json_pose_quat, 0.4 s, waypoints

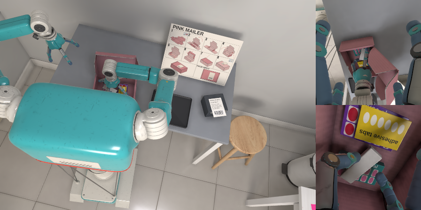R 357 -34 54, 1 0 -100, -93 36 -1, 36, tips 0 -24 123, 96 0 109, 0 25 123, -92 0 113. L 393 197 284, 6 -19 -98, 78 63 -7, 126, tips 0 72 123, 73 0 123, 0 -73 123, -73 0 123. Base. Camera -271 -241 1256, 43 -5 -90, 11 -99 10
{"right": {"position": [0.357, -0.034, 0.054], "rotation": [0.005, -0.567, 0.824, -0.002], "gripper": 0.036, "thumb": [0.000, -0.024, 0.123], "index": [0.096, 0.000, 0.109], "middle": [0.000, 0.025, 0.123], "ring": [-0.092, 0.000, 0.113]}, "left": {"position": [0.393, 0.197, 0.284], "rotation": [0.067, 0.426, 0.899, -0.073], "gripper": 0.126, "thumb": [0.000, 0.072, 0.123], "index": [0.073, 0.000, 0.123], "middle": [0.000, -0.073, 0.123], "ring": [-0.073, 0.000, 0.123]}, "base": [0.000, 0.000, 0.000]}

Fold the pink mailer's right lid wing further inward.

{"right": {"position": [0.328, -0.064, 0.119], "rotation": [0.003, -0.562, 0.827, -0.003], "index": [0.096, 0.000, 0.108], "middle": [0.000, 0.024, 0.123], "ring": [-0.095, 0.000, 0.109]}, "left": {"position": [0.393, 0.198, 0.285], "rotation": [0.068, 0.425, 0.900, -0.072], "index": [0.072, 0.000, 0.123], "middle": [0.000, -0.072, 0.123], "ring": [-0.072, 0.000, 0.123]}}
